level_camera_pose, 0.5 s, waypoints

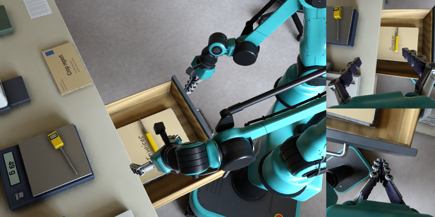R 190 1147 767, -28 95 -14, -45 0 89, 0. L 29 934 390, -35 85 39, 73 0 68, 116. Camera 1188, 6 86 50, 100 -7 0
R548787442472595486455500589000 L507734347465585539573500568116

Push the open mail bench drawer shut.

R537787436469594485455500589000
